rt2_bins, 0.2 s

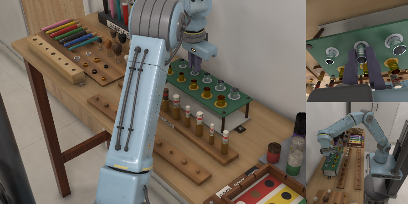R 542 301 96, 0 -1 -100, -1 -100 1, 13. Base. Camera -193 -477 765, 48 64 -60, 78 -63 -5

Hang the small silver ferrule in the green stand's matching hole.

0 128 127 124 128 128 128 224 128 128 128
